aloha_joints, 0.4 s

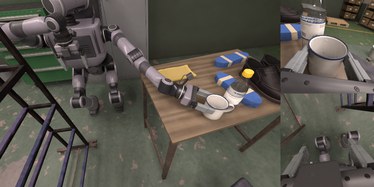R joints 118 -4 -89 69 -63 98 -105, 399 60 872, 0 0 -100, 0 -100 0, 94. L joints 75 25 -10 15 124 41 76, 683 661 784, 48 86 -19, 88 -48 1, 79. Torso joints 110. Camera 1018 329 1238, -70 6 -71, 13 99 -5
[1.308, 0.433, -0.170, 0.269, 2.164, 0.721, 1.328, 0.84, 2.062, -0.072, -1.558, 1.205, -1.101, 1.718, -1.825, 1.00, 0.110]

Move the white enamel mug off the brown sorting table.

[1.307, 0.439, -0.168, 0.267, 2.123, 0.842, 1.383, 0.73, 2.062, -0.071, -1.558, 1.207, -1.101, 1.718, -1.825, 1.00, 0.110]
